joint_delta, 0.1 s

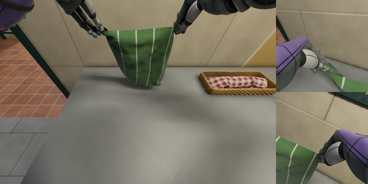R joints 119 57 -66 119 59 -66 62, 568 -131 337, 35 28 -89, 92 9 39, 0, tips 13 44 124, 20 52 126, 3 47 125, -12 47 121. L joints 123 42 -64 112 58 -102 109, 568 127 339, 31 -36 -88, -77 -64 0, 0, tips 17 -46 125, 22 -56 127, 3 -51 127, -13 -47 122. Torso joints 387. Base. Head 0 49. Camera 178 0 464, 66 0 -75, 0 -100 0

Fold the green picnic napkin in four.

R507502502518491477525500t503514494i499489496m501496499r500500500 L511489486473498513499500t500484494i498515494m502508496r500499500 T498 B500500500
